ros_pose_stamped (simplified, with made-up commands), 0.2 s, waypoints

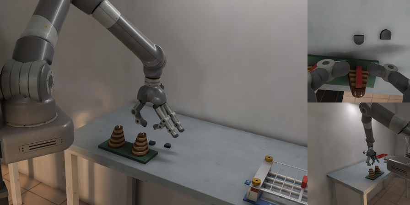R 527 77 88, -1 0 -100, 48 -88 0, 28, tips 0 -27 159, 30 121 161, 0 24 160, -30 122 159. Base. Camera -145 -922 638, 53 77 -35, 83 -55 5
pose: {position: {x: 0.5266, y: 0.0770, z: 0.0884}, orientation: {x: -0.969, y: -0.248, z: 0.004, w: 0.000}}
gripper: {position: 0.0282}
thumb: {thumb_x: 0.0000, thumb_y: -0.0272, thumb_z: 0.1586}
index: {index_x: 0.0303, index_y: 0.1209, index_z: 0.1605}
middle: {middle_x: 0.0000, middle_y: 0.0243, middle_z: 0.1604}
ring: {ring_x: -0.0303, ring_y: 0.1224, ring_z: 0.1591}
base: {forward: 0.0000, left: 0.0000, turn_left: 0.000}

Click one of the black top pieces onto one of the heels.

pose: {position: {x: 0.5480, y: 0.0899, z: 0.0569}, orientation: {x: -0.965, y: -0.264, z: 0.000, w: 0.001}}
gripper: {position: 0.0281}
thumb: {thumb_x: 0.0000, thumb_y: -0.0269, thumb_z: 0.1585}
index: {index_x: 0.0303, index_y: 0.1247, index_z: 0.1571}
middle: {middle_x: 0.0000, middle_y: 0.0242, middle_z: 0.1604}
ring: {ring_x: -0.0303, ring_y: 0.1254, ring_z: 0.1561}
